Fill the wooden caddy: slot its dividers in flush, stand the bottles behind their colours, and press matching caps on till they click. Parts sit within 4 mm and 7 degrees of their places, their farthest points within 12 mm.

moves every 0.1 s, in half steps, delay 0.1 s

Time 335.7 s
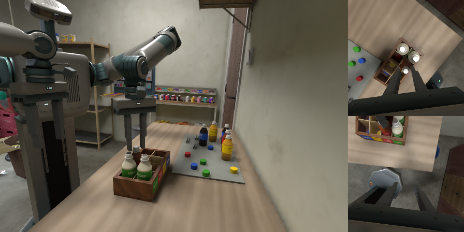C514 R412557371500600500478500402060e361486303 L472566389500600500416500446035e492464465

L550436535e508476556
L583448555e519488578
L606468571e526502588
L621486579
L626494581
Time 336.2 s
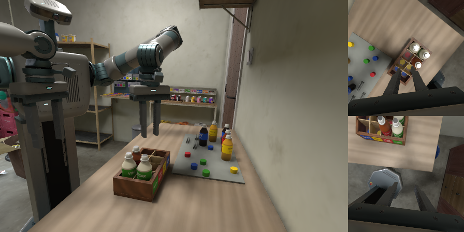C514 R412556371500600500478500402060e361486303 L488557399500600500416500446035e496462480

L627496583
L627496583
L627496583e518528574
L626496581e515528564
L626496581e512526555
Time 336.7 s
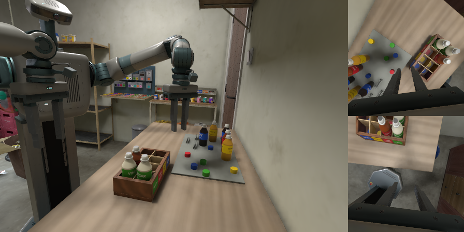C514 R412556371500600500478500402060e361486303 L514556415500600500416500446035e501468497

L626496581e511528551
L627496583e511530543
L626496581e510530533
L624496582e509530524
L624496582e510532514
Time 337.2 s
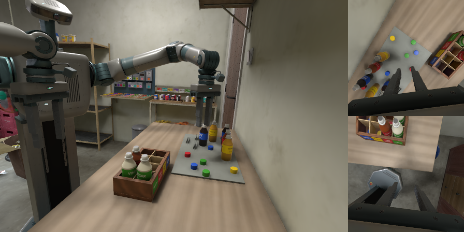C514 R412556371500600500478500402060e361486303 L540556431500600500416499446035e503473507

L626496581e510532505
L626498581
L619508577
L606520569
L575532549
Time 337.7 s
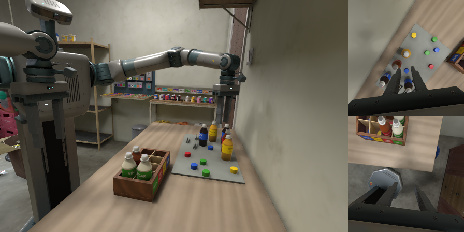C514 R412556371500600500478500402060e361486303 L565557447499600499416499446035e505480508

L543538527
L518530511
L503520503
L498508501
L496504501
